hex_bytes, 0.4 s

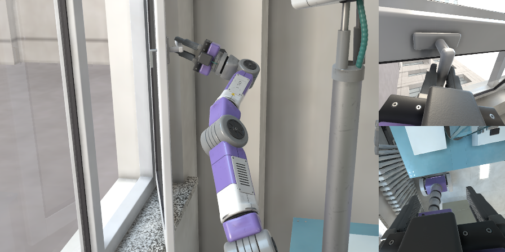R 567 627 1454, 0 100 0, 97 0 -23, 94. L -46 350 1650, -91 -39 17, 40 -92 5, 22. Camera 1153, -1 35 94, 100 3 0

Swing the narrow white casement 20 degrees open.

8008008008008008000007F88067F58028147F7834
